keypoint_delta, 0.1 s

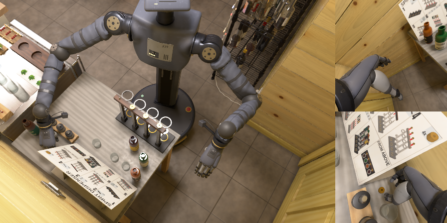R -511 1387 435, 0 100 0, 12 0 -99, 22, tips 15 21 124, 15 73 125, 6 43 74, -10 40 66, -21 39 60. L 217 1221 314, 0 100 0, 53 0 85, 96, tips 15 12 123, 21 -106 124, 4 -106 125, -13 -107 122, -28 -104 102. Base. Camera 1463, 4 91 42, 100 -4 0

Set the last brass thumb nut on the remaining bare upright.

R501508501500499495499499503t500499500i500500500m500500500r500500500l500500500 L500500500 B500500500
